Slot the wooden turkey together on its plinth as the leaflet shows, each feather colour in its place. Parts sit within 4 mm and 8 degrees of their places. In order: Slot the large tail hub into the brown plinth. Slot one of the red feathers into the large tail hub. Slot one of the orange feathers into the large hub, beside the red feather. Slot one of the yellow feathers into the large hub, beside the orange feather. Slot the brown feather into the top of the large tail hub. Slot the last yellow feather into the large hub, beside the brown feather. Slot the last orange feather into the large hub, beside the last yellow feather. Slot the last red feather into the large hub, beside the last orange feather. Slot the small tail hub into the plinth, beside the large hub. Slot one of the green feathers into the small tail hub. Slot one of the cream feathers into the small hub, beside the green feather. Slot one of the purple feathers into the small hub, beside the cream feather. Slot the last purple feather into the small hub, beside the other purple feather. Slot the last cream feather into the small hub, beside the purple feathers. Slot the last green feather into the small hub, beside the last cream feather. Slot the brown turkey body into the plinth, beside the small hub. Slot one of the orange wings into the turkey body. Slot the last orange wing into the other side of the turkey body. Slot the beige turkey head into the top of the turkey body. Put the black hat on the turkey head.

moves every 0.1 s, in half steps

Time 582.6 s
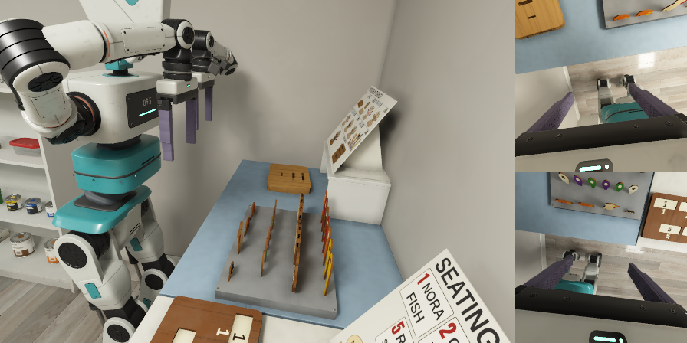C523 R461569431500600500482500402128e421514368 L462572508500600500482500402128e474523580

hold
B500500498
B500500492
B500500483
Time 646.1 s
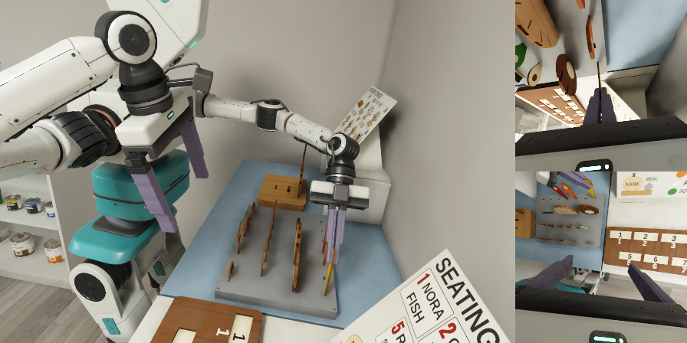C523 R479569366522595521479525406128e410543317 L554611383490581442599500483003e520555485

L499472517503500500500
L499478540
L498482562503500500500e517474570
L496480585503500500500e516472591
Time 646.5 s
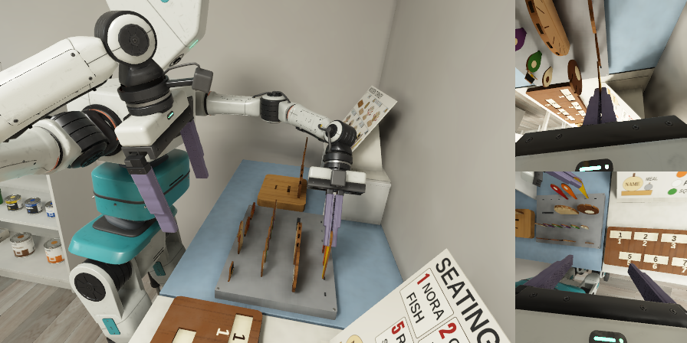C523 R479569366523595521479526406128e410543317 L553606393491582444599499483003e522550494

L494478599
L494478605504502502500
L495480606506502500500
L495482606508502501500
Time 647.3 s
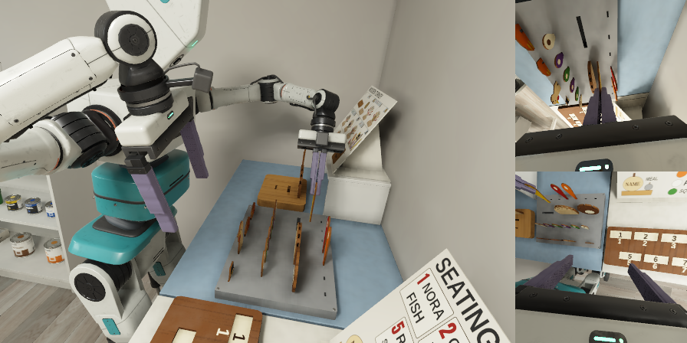C523 R479569366522595521479526406128e410544317 L552597440493589455599499483003e520542534

L501478609524502498500
L501476609521502498500
L502476608519500497500
L502474608514500498500
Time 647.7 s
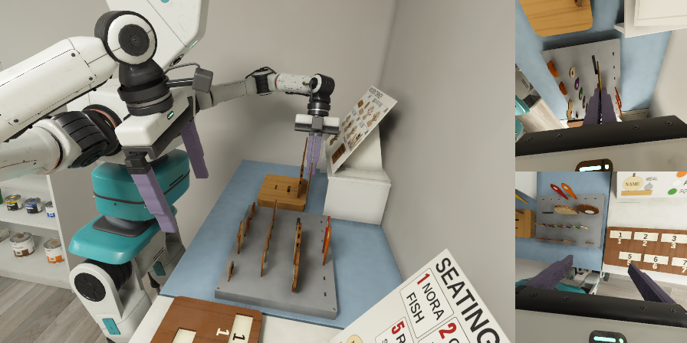C523 R479569366522595521479525406128e410543317 L552592463495595468599499483003e514536545

L502472605511500501500
L501472604508500501500
L503474602506502500500e463494549
L502478595506502500500
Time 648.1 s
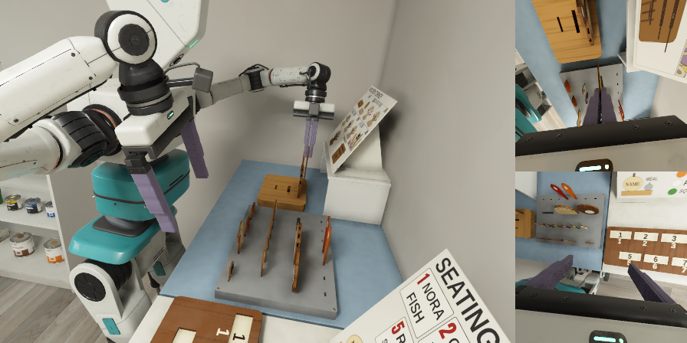C523 R479569366523595521479525406128e410543317 L553586486495596472598500482003e506535557

L501480585
L503486568504500499500
L503492553504500499500
L501504536
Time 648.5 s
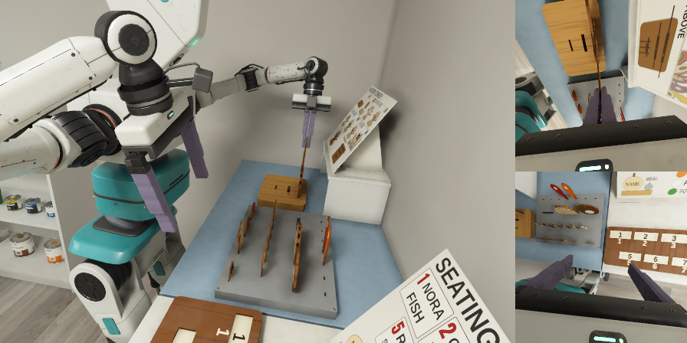C523 R479569366523595521479525406128e410543317 L553583500496597474598500482003e501536564

L502514521503500500500
L502516512
L501510504
hold
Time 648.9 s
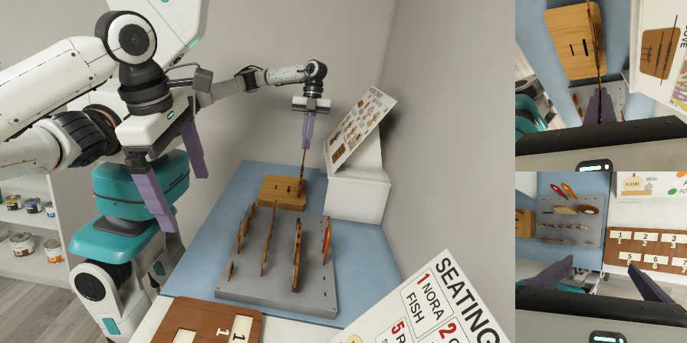C523 R479569366522595521479525406128e410543317 L553586502495597476598500482003e500538565

L500502500
L500502500
hold
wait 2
L500502500502500499500
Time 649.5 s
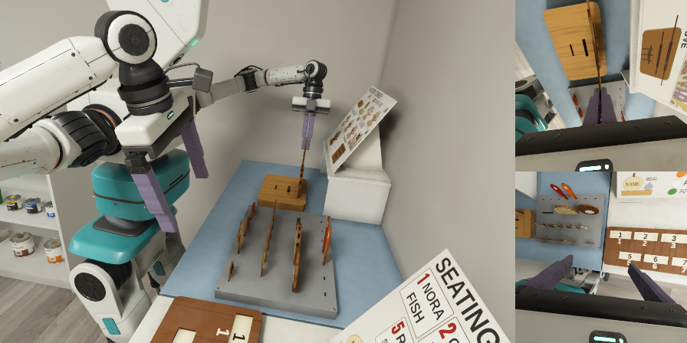C523 R479569366522595521479525406128e410543317 L553586502496597475598500482003e500538565

L498506501
L500508503
L501510504499500498500
L501510504
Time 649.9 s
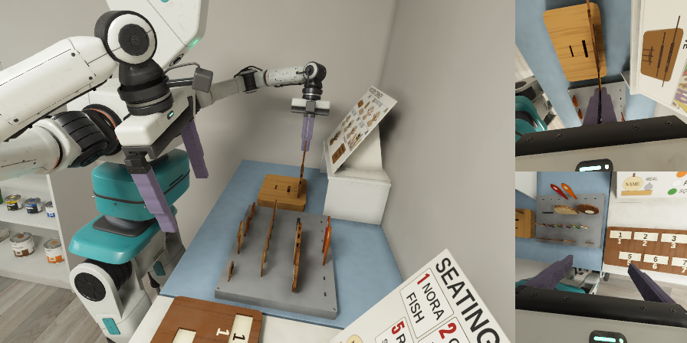C523 R479569366522595521479525406128e410543317 L553588503496597476598499482003e499538566

L500510506
L501512504
L501512504
L501510504
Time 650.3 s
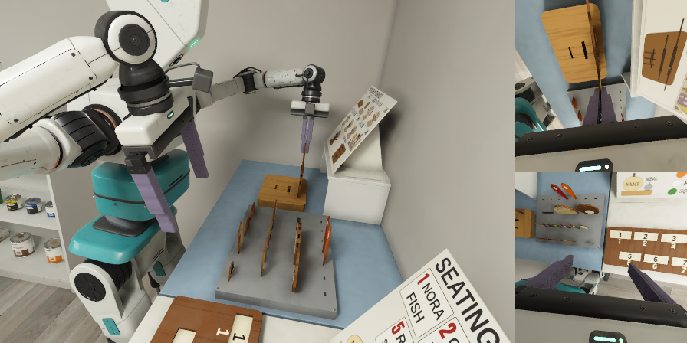C523 R479569366522595521479525406128e410543317 L554590504497597476598499482003e499539567

L501510504
L501510504
L500510503
L500510503
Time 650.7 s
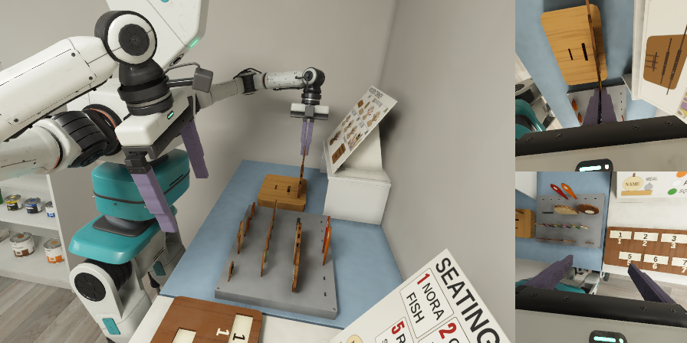C523 R479569366522595521479525406128e410543317 L554593505497597476598499482003e498540567

L500508503
hold
hold
L501502502500500500515
hold
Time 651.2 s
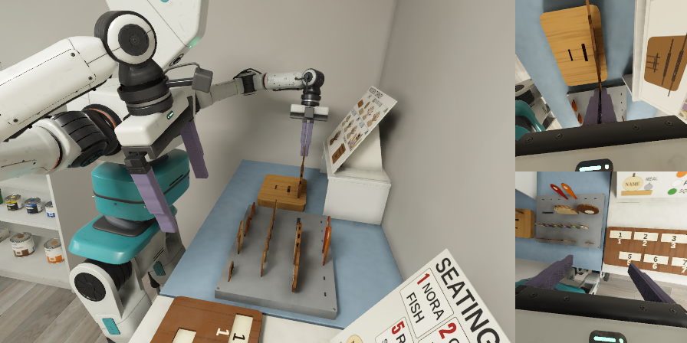C523 R479569366523595521479525406128e410543317 L554593505497597476598499482003e498541568

hold
L500502500
hold
hold
L501492502
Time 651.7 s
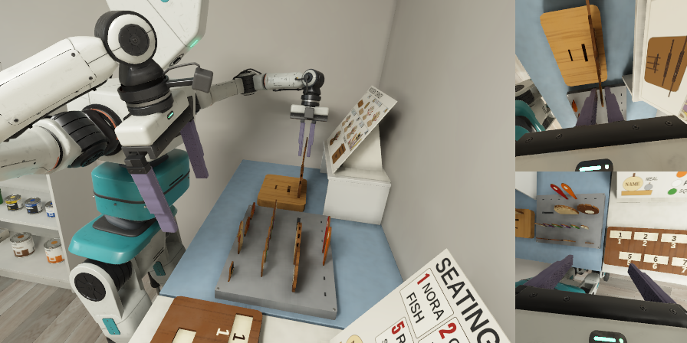C523 R479569366522595521479525406128e410543317 L554594505497597476598499482018e498541568

L501474507
L501462504
L500458497
L502462480
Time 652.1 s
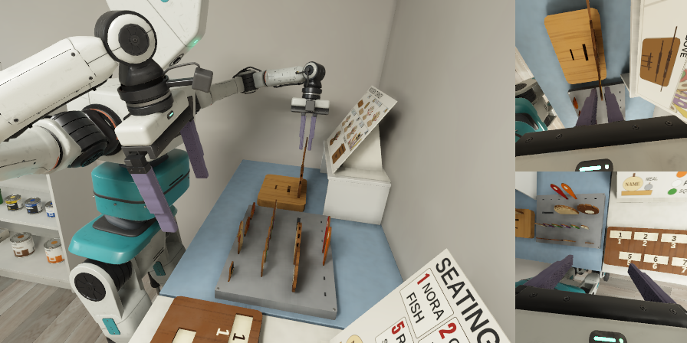C523 R479569366523595521479525406128e410543317 L554587505497597476598499482018e499539567

L501468452501500502500e524474469
L502476428e532470457
L504484408e537472448
L503492398502500499500
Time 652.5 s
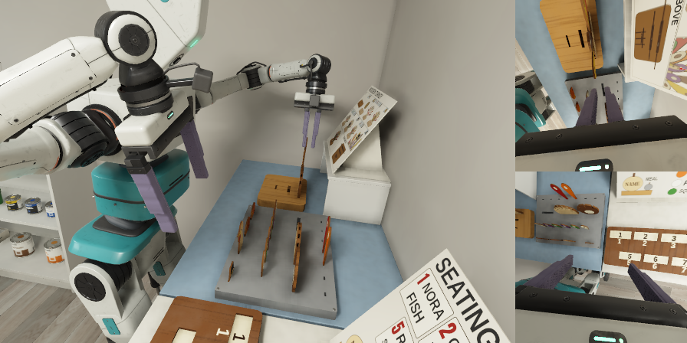C523 R479569366522595521479525406128e410543317 L554581491496597476598500482018e505533558

L502498397
L505506397
L509514399500500500500
L511524402
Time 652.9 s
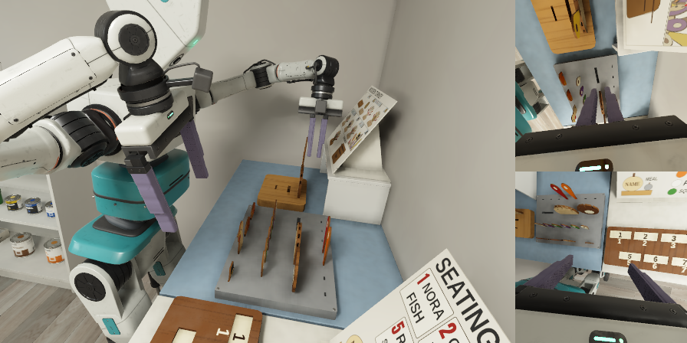C523 R479569366523595521479525405128e410543317 L555582468496597478598500482018e514530542

L511534404
L512542406e526504423
L512544409502498499500
L509544409
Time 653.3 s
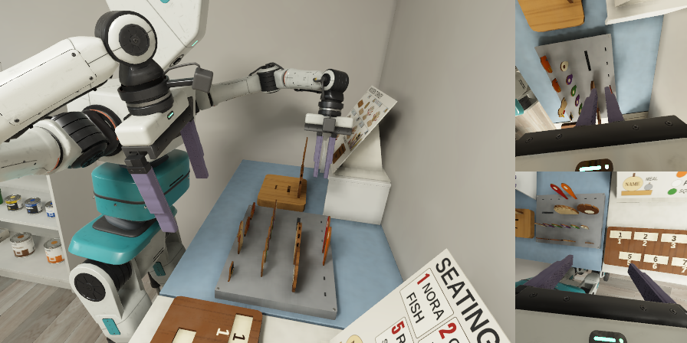C523 R479569366522595521479525405128e410544317 L557591447496598479598500483018e520531525

L508546407
L505544407
L504542408
L505538412
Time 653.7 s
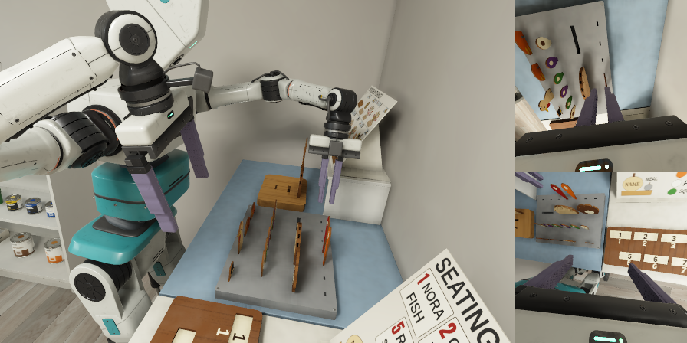C523 R479569366522595521479525405128e410543317 L558600426496598479599500483018e522536505

L504536424502500499500
L501532436
L501526452
L503524469
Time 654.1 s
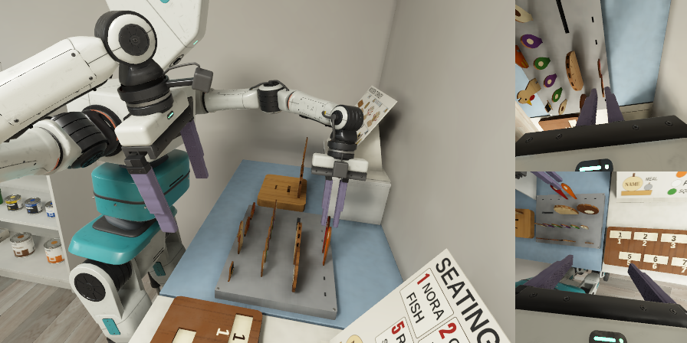C523 R479569366522595521479525405128e410543317 L558607412496598480599501483018e520542488

L503530485
L500534494
L500530500
L501524502
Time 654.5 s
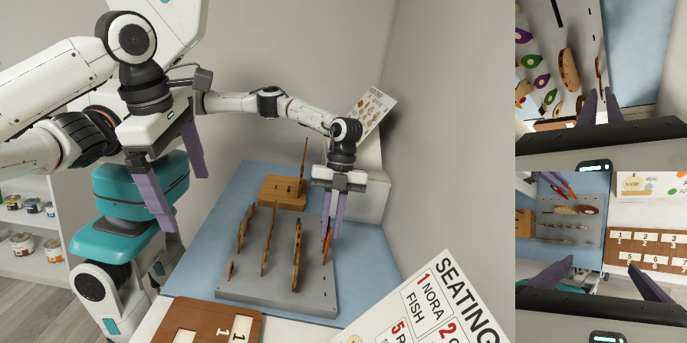C523 R479569366522595521479525406128e410543317 L558614410496598480599500483018e520545487

L501516502
L500508500
hold
hold
L500500500500500500482
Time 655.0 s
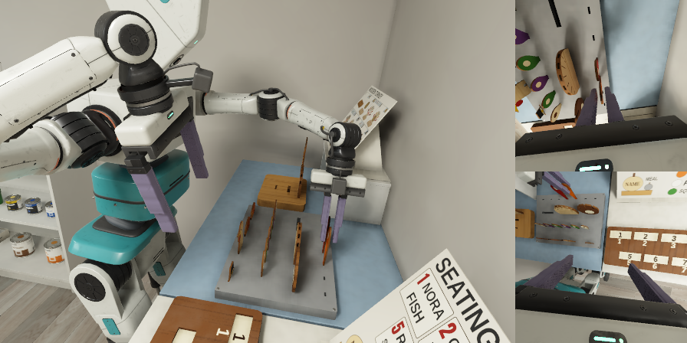C523 R479569366522595521479525406128e410544317 L559616410497598480599500483018e520546487

hold
hold
hold
hold
hold
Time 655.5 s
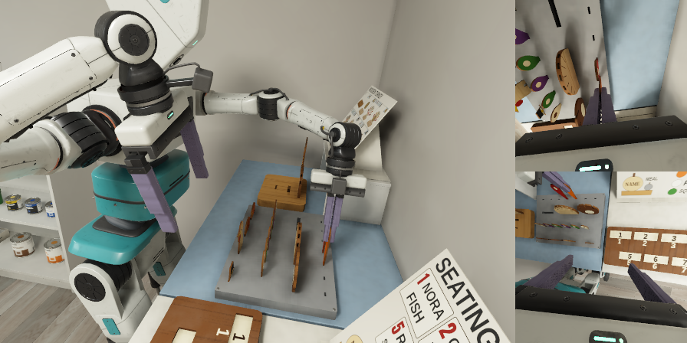C523 R479569366522595521479525406128e410544317 L559616410497598480599500483003e520546487

L500482500
L498466501
L498464507502500499500
L494470518507500499500
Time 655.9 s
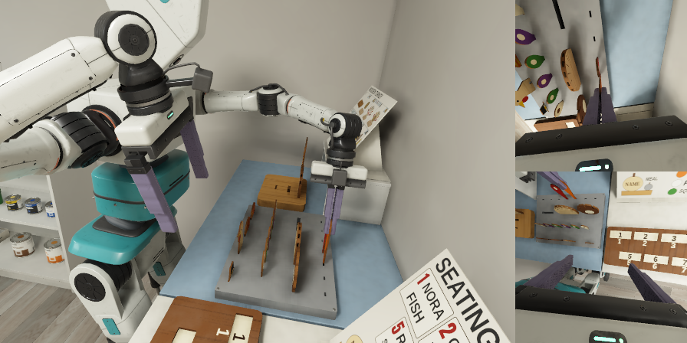C523 R479569366523595521479525406128e410544317 L558610411497598481599499483003e520543488

L487474540513500500500
L479478562519500497500
L474476587527500495500
L470474601533500496500e497450539
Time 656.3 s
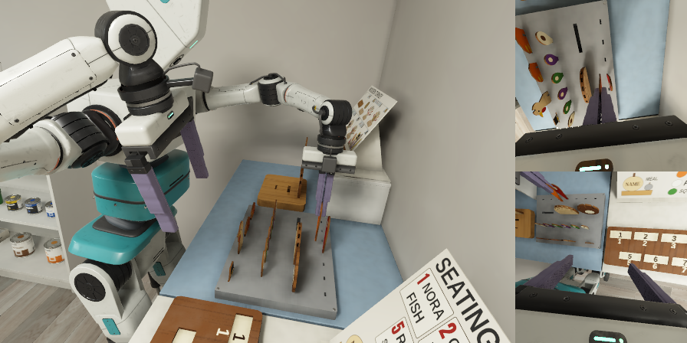C523 R479569366522595521479525406128e410544317 L554605427501600497599499483003e521536495

L470472607536500496500
L472472610536500496500
L481470610534500497500
L493468610534500497500
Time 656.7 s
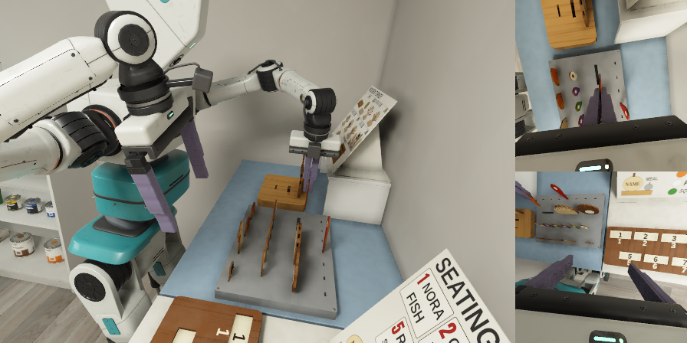C523 R479569366522595521479525406128e410544317 L549598450505598522598499482003e519527505

L506468610530500498500
L512468607526502497500
L509474607524502498500
L501484601524500498500e489480540
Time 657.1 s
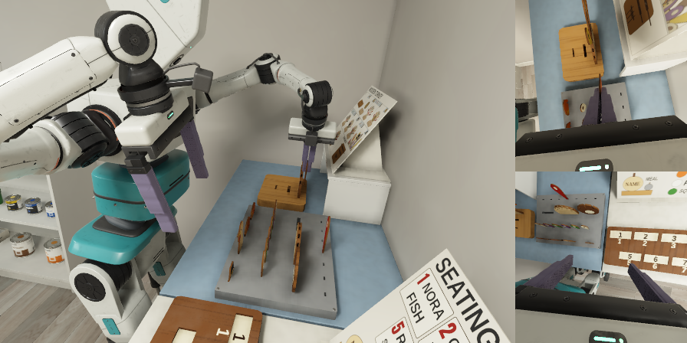C523 R479569366522595521479525406128e410544317 L551592474507591540598500482003e517522515

L500496587523500496500
L500504571521500498500
L501512551516500497500
L502518530509500498500
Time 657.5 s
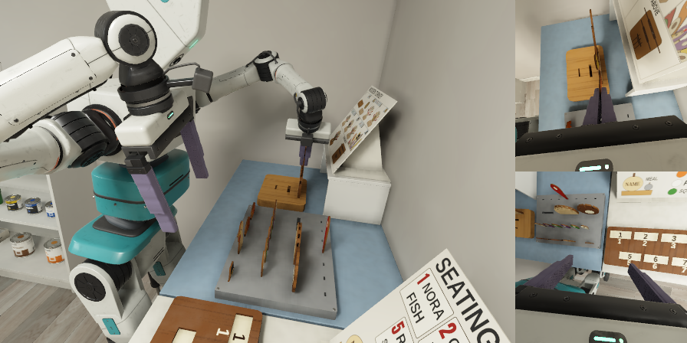C523 R479569366522595521479525406128e410543317 L551594488510585552598500481003e516520521

L501514517
L502508509
L501506504
hold
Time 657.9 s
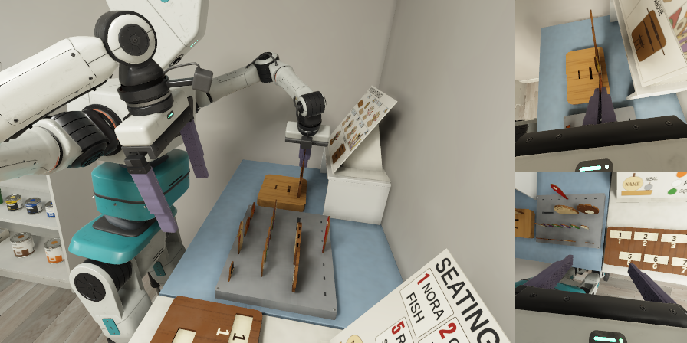C523 R479569366522595521479525406128e410543317 L551596490510585552598500481003e516521522

hold
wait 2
L501502502503498500500
L501504504
L501506507
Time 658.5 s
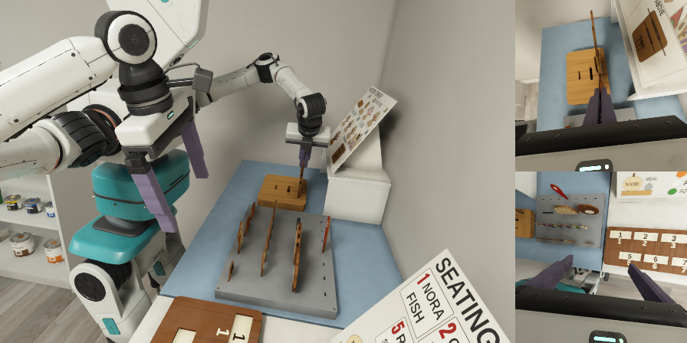C523 R479569366522595521479525406128e410543317 L551596490509584553598500482003e517522521

L501508507
L501508507
L502508509
L502508509
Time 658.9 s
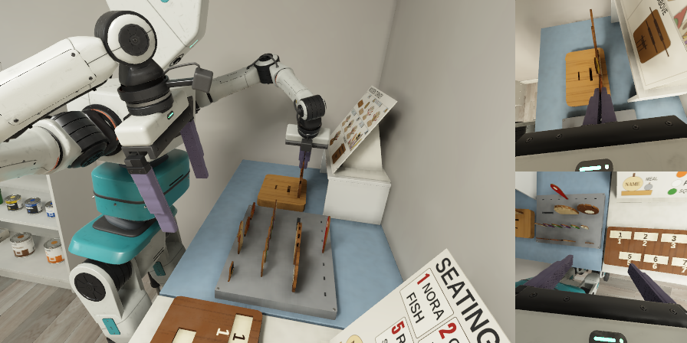C523 R479569366523595521479525406128e410543317 L552598492509584553598500482003e517522523

L502508509
L501508507
L501508507
L501508507
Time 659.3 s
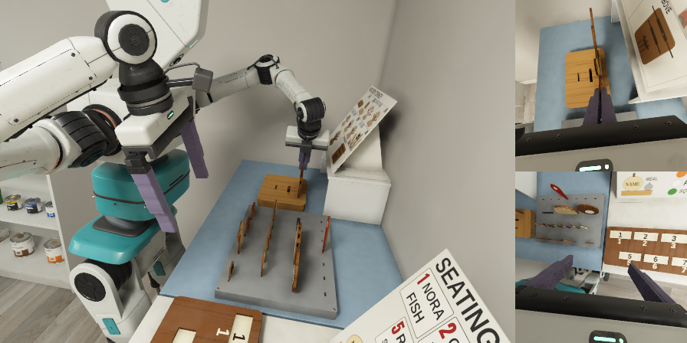C523 R479569366522595521479525406128e410543317 L552600494509584553598500482003e517523524

L501508507
L501506507
L501504504
hold
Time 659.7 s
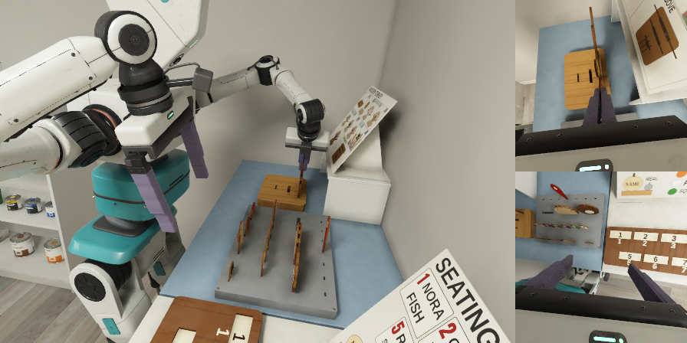C523 R479569366522595521479525406128e410543317 L552601495509584553598500482003e517524525

hold
L500500500500498500515
hold
L500500500500500500500
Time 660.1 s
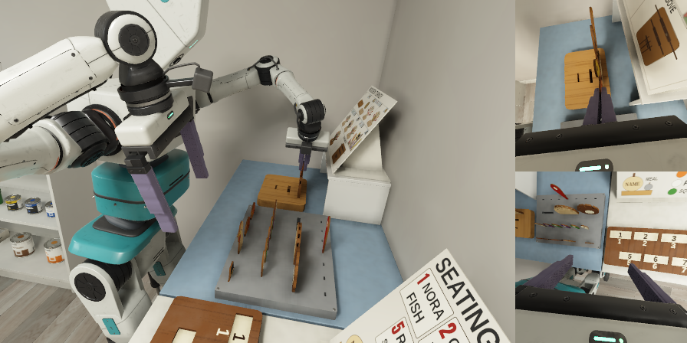C523 R479569366522595521479525406128e410543317 L552601495509584553599500483013e517524525

hold
L499498498
L498486491
L497470481
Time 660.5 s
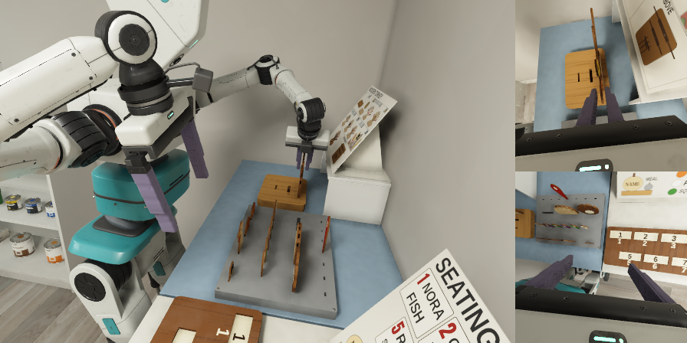C523 R479569366522595521479525406128e410543317 L552599494509584553599500483018e517523525

L497464469493500501500
L496464459484500503500
L496470443475500505500
L496474427468500506500e495490497
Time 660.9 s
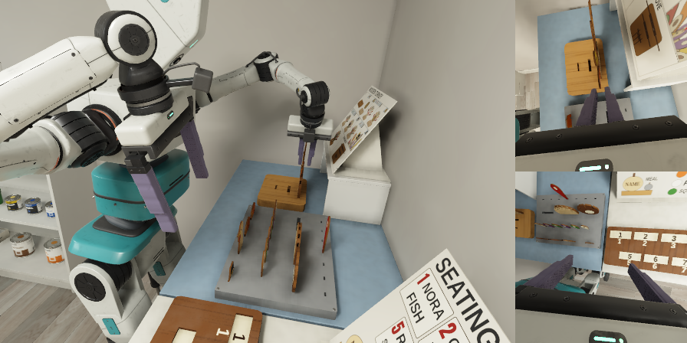C523 R479569366522595521479525406128e410543317 L551592483507591541599501483018e516521523

L499482415465500506500
L501488408463500505500
L507496405463500505500
L513500403463500505500
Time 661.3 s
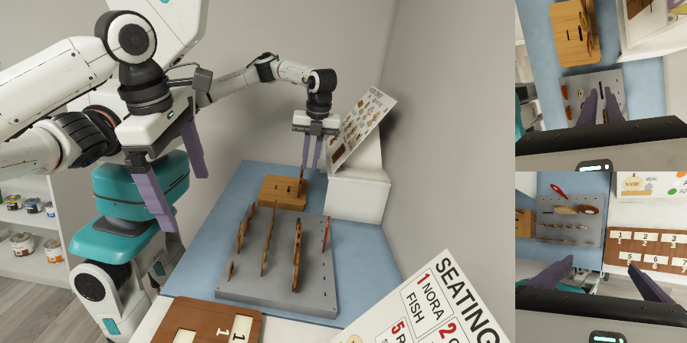C523 R479569366523595521479525406128e410543317 L552589462502599514599500483018e517522521

L518506401464500507500
L528512400464500504500
L532524402464500504500
L532534405463500505500
